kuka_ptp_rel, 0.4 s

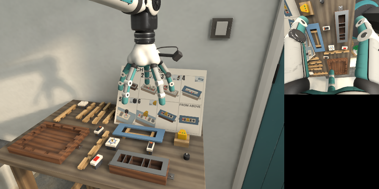R joints 47 4 96 0 80 -137, 382 -341 279, 0 0 -100, 0 100 0, 158, tips 0 -90 147, 85 -28 147, 53 73 147, -53 73 147, -85 -28 147. Torso joints 547. Base. Camera -131 -219 497, 89 -19 -40, -22 -98 -2

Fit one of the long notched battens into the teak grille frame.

SET_base({forward 52.3, left 45.3, turn_left -5.18})
